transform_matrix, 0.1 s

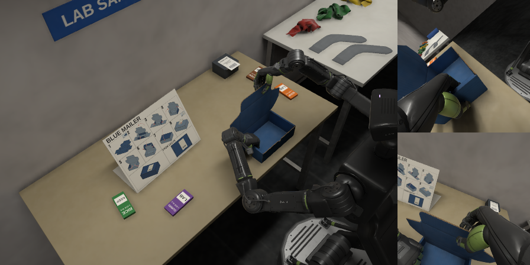R 591 -24 1127, 0 34 -94, 100 -1 -1, 17, tips 15 31 125, 21 65 125, 4 62 125, -13 61 122, -28 65 109. L 498 117 873, -5 -5 -100, 12 99 -5, 2, tips 16 -37 124, 22 -55 126, 3 -54 124, -13 -52 121, -28 -51 109. Base. Camera -117 914 2186, 51 -40 -76, -68 -73 -7
right matrix: 0.007 1.000 -0.003 0.591 0.939 -0.006 0.343 -0.024 0.343 -0.005 -0.939 1.127; gripper: 0.017; thumb: 0.015 0.031 0.125; index: 0.021 0.065 0.125; middle: 0.004 0.062 0.125; ring: -0.013 0.061 0.122; little: -0.028 0.065 0.109
left matrix: -0.992 0.116 -0.052 0.498 0.118 0.992 -0.047 0.117 0.046 -0.053 -0.998 0.873; gripper: 0.002; thumb: 0.016 -0.037 0.124; index: 0.022 -0.055 0.126; middle: 0.003 -0.054 0.124; ring: -0.013 -0.052 0.121; little: -0.028 -0.051 0.109
base: 0.000 0.000 0.000

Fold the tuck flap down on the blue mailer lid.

right matrix: 0.007 1.000 -0.003 0.592 0.940 -0.005 0.342 -0.023 0.342 -0.005 -0.940 1.124; gripper: 0.009; thumb: 0.015 0.036 0.125; index: 0.021 0.062 0.126; middle: 0.004 0.057 0.125; ring: -0.013 0.056 0.122; little: -0.028 0.060 0.109
left matrix: -0.992 0.110 -0.057 0.498 0.112 0.993 -0.042 0.118 0.052 -0.048 -0.997 0.863; gripper: 0.000; thumb: 0.022 -0.079 0.099; index: 0.019 -0.031 0.113; middle: 0.004 -0.044 0.119; ring: -0.012 -0.047 0.119
